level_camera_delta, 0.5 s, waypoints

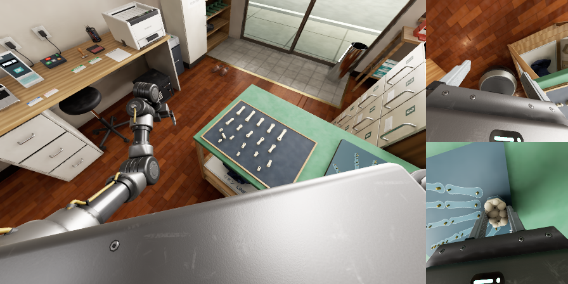R 631 616 71, 0 100 0, -65 0 -76, 42. L -263 591 454, 0 100 0, 98 0 20, 110. Base. Camera 662, 0 86 51, 100 0 0

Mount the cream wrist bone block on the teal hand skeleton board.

R501513501500500500490 L500500500 B500500500
